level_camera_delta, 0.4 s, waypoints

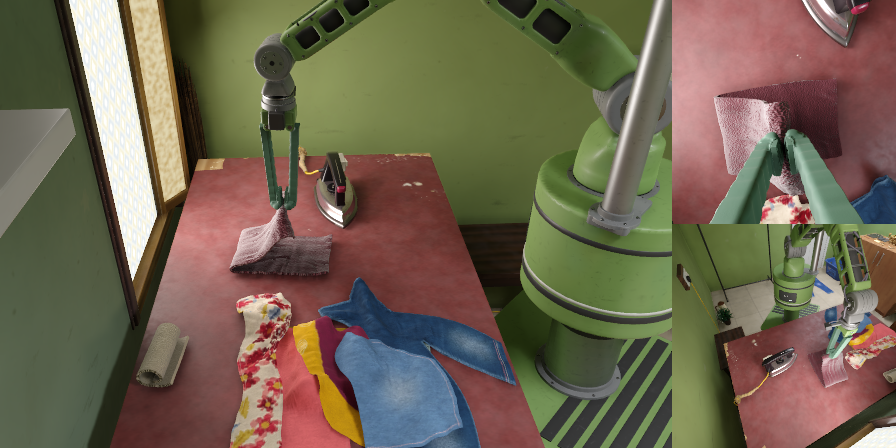R -121 700 1209, -1 100 0, 100 1 -5, 2. Camera 1638, 0 54 84, 100 1 0

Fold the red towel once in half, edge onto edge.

R554541497500502499498
